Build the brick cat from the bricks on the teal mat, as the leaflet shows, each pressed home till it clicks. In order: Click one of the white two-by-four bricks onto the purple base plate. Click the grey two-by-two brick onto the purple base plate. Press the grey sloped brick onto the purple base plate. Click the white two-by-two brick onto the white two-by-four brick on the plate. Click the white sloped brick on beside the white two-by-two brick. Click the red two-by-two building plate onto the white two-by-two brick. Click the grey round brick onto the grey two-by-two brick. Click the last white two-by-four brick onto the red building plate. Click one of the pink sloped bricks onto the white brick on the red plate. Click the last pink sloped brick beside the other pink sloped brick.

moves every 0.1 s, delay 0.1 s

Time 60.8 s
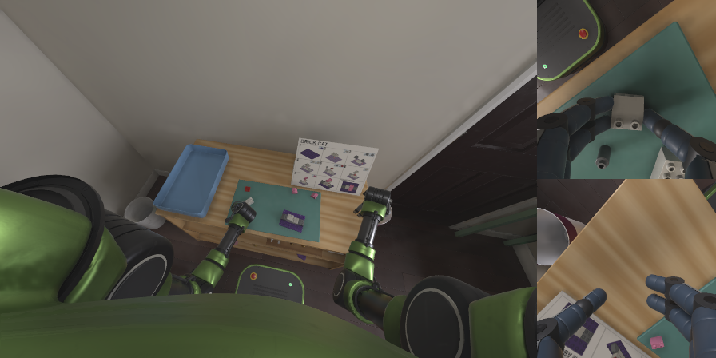C558 R618710336500600500423500437042t500470645i512529646m488529646e564656248 L465740334500600499438500578028t500523645i512479647m488479647e445656245

L499498499i500517494m500517494
L499489499t500480493
L501479499500499500500t500481493
L511469499500491500500
L523463498500481501500
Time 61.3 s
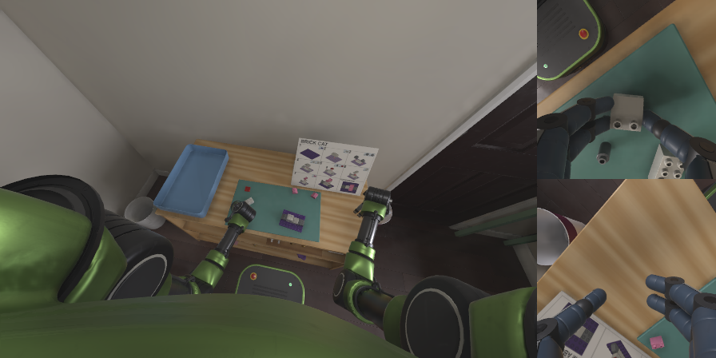C558 R618710336500600500423500437042t500470645i512529646m488529646e564656248 L465737334500600499437500578026t500522644i512479647m488479646e444656244

L540466498500468501500
L553473497500457500500
L563482496500448500500
L568488496500443499500
L569492495505442492500
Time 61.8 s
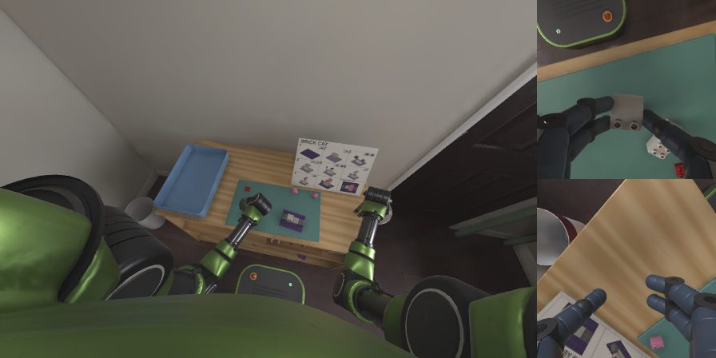C558 R618710336500600500423500437042t500470645i512529646m488529646e564656248 L483726333501600500407500537026t500522644i512479647m488479646e451657259

L568495494511442485500
L566497492512442480500
L565497493508442478500
L566498494500443479500
L567499495493444482500
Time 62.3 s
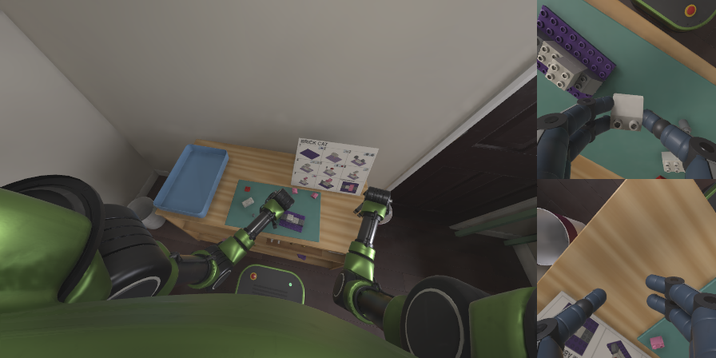C558 R617710336500600500423500437042t500470645i512529646m488529646e564656248 L508724332514598517407519468026t500522644i512479647m488479646e458656265

L565500496486446488500
L560501497482451496500
L549505498480460505500
L536510499480471511500
L521514499484482512500
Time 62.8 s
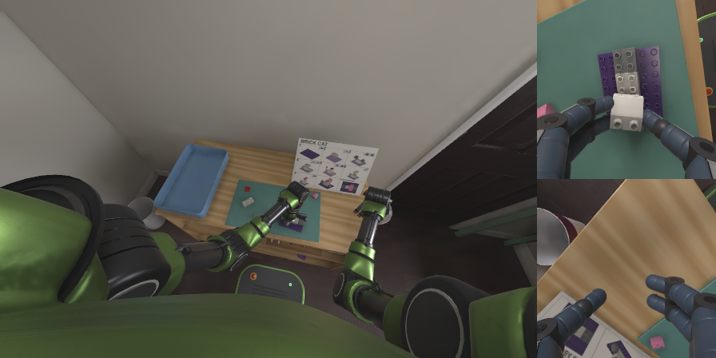C558 R617710336500600500423500437042t500470645i512529646m488529646e564656248 L533725331514598514453519414026t500522644i512479647m488479646e472651279

L510516499489491510500
L503512498
L500507499497499503500
hold
hold
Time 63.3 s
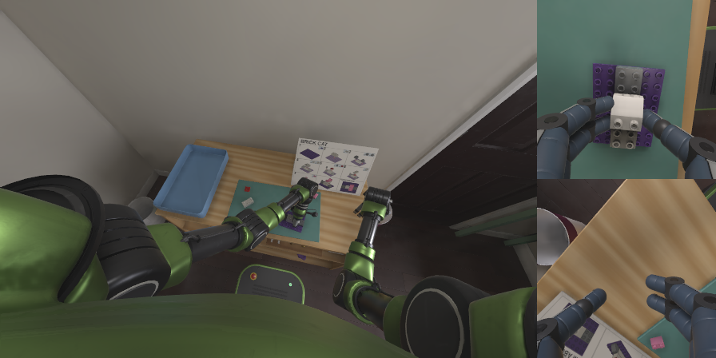C558 R617710336500600500423500437042t500470645i512529646m488529646e564656248 L538730330500600500466500406026t500522644i512479647m488479646e486642292

hold
L499499499500500499500
hold
hold
hold
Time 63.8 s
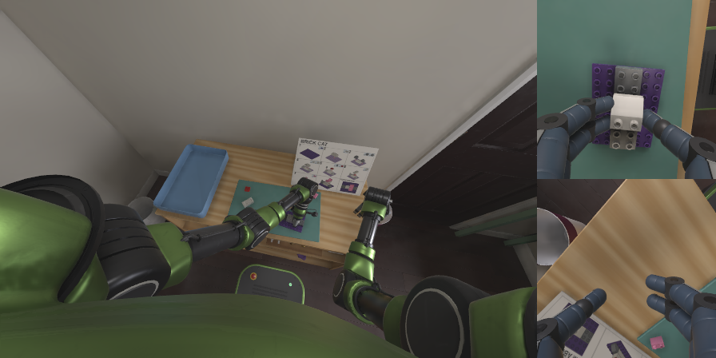C558 R617711336500600500423500437042t500470645i512529646m488529646e564656248 L538730330500600500466500406026t500522644i512479647m488479646e486642291

L496501501
L494503502
L494504502
L496504501
L498504500
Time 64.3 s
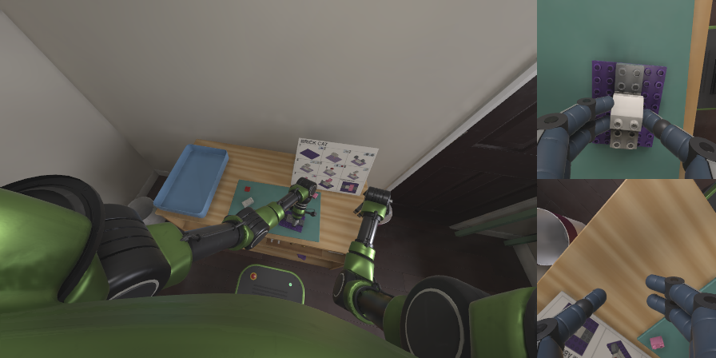C558 R617710336500600500423500437042t500470645i512529646m488529646e564656248 L537731331501600500466500406026t500522644i512479647m488479646e485642292

L498504499
L499504499
L499504499
L499504499
L499504499501500500500
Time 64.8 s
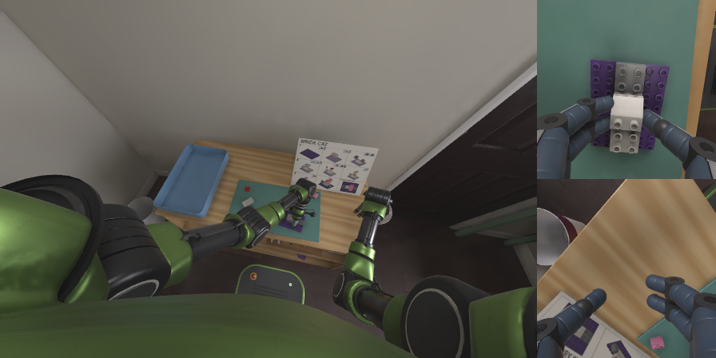C558 R617710336500600500423500437042t500470645i512529646m488529646e564656248 L537733331500600499466500406026t500522644i512479647m488479646e486641293

L499506499503500500500
L499507498506500500500
L499507498507500500500
L499507497507500500500
L499507498506500500500
